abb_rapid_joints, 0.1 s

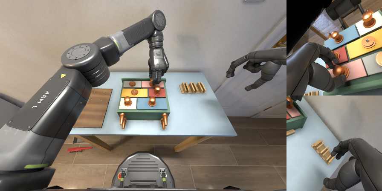R joints 148 88 -107 123 99 -82 19, 381 -345 229, 0 0 -100, 94 33 0, 55, tips 15 12 125, 24 81 125, 6 82 125, -10 40 66, -22 39 59. L joints 103 -8 -86 37 125 -114 -113, 487 -54 139, 0 -1 -100, 98 21 0, 29, tips 24 -25 124, 23 -72 126, 6 -66 124, -10 -42 57, -22 -41 52. Torso joints 211. Base. Head 0 46. Camera 134 -3 468, 60 0 -80, 0 -100 0
T_ROB_R: MoveAbsJ [147.9,87.8,-107.4,123.4,98.7,-81.6,18.9], vmax, fine, tool0;
T_ROB_R: g_MoveTo 54.5;
T_ROB_R: Set_thumb [14.7,11.7,124.5];
T_ROB_R: Set_index [23.8,81.0,125.3];
T_ROB_R: Set_middle [6.1,81.5,125.4];
T_ROB_R: Set_ring [-10.0,39.9,66.1];
T_ROB_R: Set_little [-21.6,38.7,59.4];
T_ROB_L: MoveAbsJ [102.9,-8.1,-85.6,37.3,124.6,-114.1,-113.3], vmax, fine, tool0;
T_ROB_L: g_MoveTo 28.7;
T_ROB_L: Set_thumb [24.5,-25.2,124.2];
T_ROB_L: Set_index [23.4,-71.6,125.7];
T_ROB_L: Set_middle [5.6,-66.1,124.3];
T_ROB_L: Set_ring [-10.2,-42.3,56.8];
T_ROB_L: Set_little [-21.9,-41.3,51.7];
Set_torso [211.1];
Set_base [0.0,0.0,0.0];
Set_head [0.1,45.9];

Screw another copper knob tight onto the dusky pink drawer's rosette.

T_ROB_R: MoveAbsJ [147.9,87.8,-107.4,123.5,98.7,-81.6,18.9], vmax, fine, tool0;
T_ROB_R: g_MoveTo 54.7;
T_ROB_R: Set_thumb [14.8,11.0,124.5];
T_ROB_R: Set_index [23.8,80.8,125.3];
T_ROB_R: Set_middle [6.1,81.6,125.4];
T_ROB_R: Set_ring [-10.0,39.8,66.1];
T_ROB_R: Set_little [-21.2,39.2,59.1];
T_ROB_L: MoveAbsJ [105.5,-8.6,-87.1,35.6,127.6,-115.2,-113.1], vmax, fine, tool0;
T_ROB_L: g_MoveTo 39.6;
T_ROB_L: Set_thumb [16.5,-20.2,124.2];
T_ROB_L: Set_index [23.4,-74.1,124.9];
T_ROB_L: Set_middle [6.6,-74.1,125.3];
T_ROB_L: Set_ring [-10.2,-40.3,63.9];
T_ROB_L: Set_little [-20.9,-39.3,57.7];
Set_base [0.1,0.0,0.0];
